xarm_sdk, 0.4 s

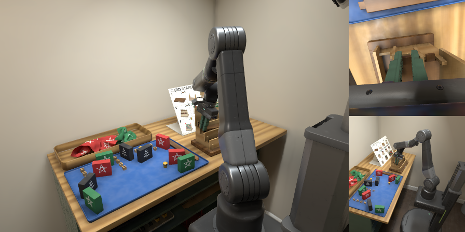R 498 -261 133, 15 12 -98, 99 -10 14, 14. Base. Camera -268 495 618, 75 -56 -36, -60 -80 -2
arm.set_servo_cartesian([498.4, -261.2, 132.5, 172.0, -7.7, 85.6])
arm.set_gripper_position(108)
base.move(0.0, 0.0, 0.0)

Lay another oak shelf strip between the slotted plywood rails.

arm.set_servo_cartesian([498.3, -260.9, 131.8, 172.0, -7.7, 85.4])
arm.set_gripper_position(224)
base.move(0.0, 0.1, 0.0)
